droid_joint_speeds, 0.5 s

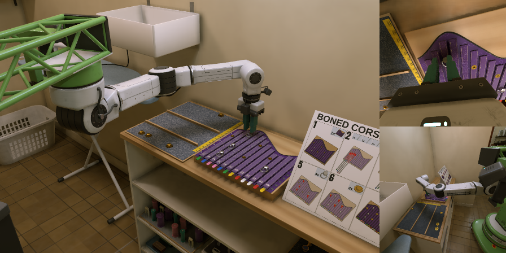R joints 4 84 84 53 -81 -90 145, 854 -361 70, 2 -1 -100, -39 -92 0, 22. Torso joints 327. Base. Camera -361 -617 752, 81 34 -48, 38 -93 -3

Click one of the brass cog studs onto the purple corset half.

[-0.44, 0.05, 0.12, 0.54, 0.34, 0.43, -0.39, 0.64, 0.000, 0.000, 0.000, 0.000]
